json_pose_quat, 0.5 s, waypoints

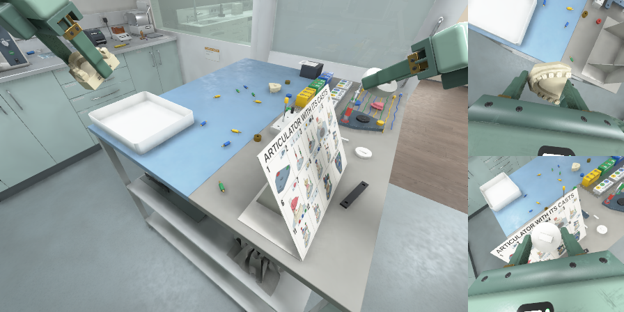R 486 -259 383, 69 32 -65, 43 -90 0, 58. L 514 263 395, 34 -16 -93, -43 -90 -1, 70. Base. Head 0 42. Camera 139 2 515, 74 0 -67, 0 -100 0
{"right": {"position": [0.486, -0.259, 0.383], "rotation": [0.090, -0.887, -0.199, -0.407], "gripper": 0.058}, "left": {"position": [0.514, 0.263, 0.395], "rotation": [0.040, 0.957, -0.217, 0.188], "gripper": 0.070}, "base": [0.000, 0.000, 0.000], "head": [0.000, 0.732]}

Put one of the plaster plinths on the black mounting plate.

{"right": {"position": [0.485, -0.261, 0.384], "rotation": [0.091, -0.887, -0.198, -0.407], "gripper": 0.048}, "left": {"position": [0.513, 0.262, 0.396], "rotation": [0.039, 0.957, -0.217, 0.188], "gripper": 0.060}, "base": [-0.036, -0.088, 0.044], "head": [0.002, 0.734]}
